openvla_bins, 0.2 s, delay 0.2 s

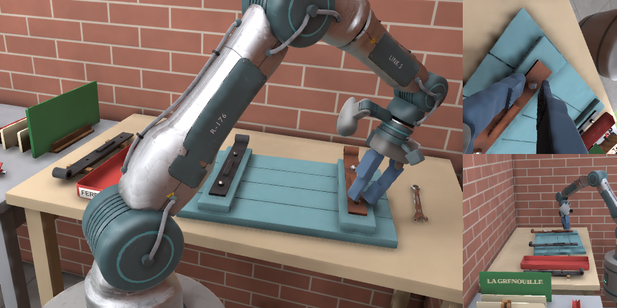R 266 85 937, -42 86 29, -88 -31 -37, 26. Base. Camera 518, 4 -91 -41

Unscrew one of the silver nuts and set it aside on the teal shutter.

128 126 130 109 193 134 51 128 128 128
